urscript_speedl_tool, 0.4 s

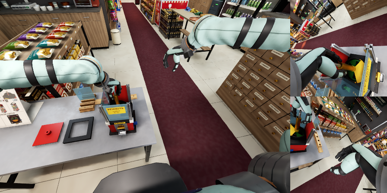R 122 289 437, 0 100 0, -67 0 74, 29, tips 12 18 105, 18 60 106, 3 60 105. L -142 396 351, -7 99 -13, -45 -15 -88, 26, tips 13 -20 104, 18 -58 105, 4 -59 105. Base. Head -12 45. Camera 672, 1 75 66, 100 -1 0

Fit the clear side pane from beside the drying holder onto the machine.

speedl(in_tool([0.000, 0.000, 0.000, 0.00, 0.00, 0.00]), a=5) # right
rq_move(161) # right
set_thumb([0.000, 0.000, 0.000]) # right
set_index([0.000, 0.000, 0.000]) # right
set_middle([0.000, 0.000, 0.000]) # right
speedl(in_tool([-0.001, -0.001, 0.001, -0.01, 0.31, -2.11]), a=5) # left
rq_move(171) # left
set_thumb([0.000, 0.000, 0.000]) # left
set_index([0.000, 0.000, 0.000]) # left
set_middle([0.000, 0.000, 0.000]) # left
set_base([0.000, 0.000, 0.000])
set_head([0.00, 0.00])
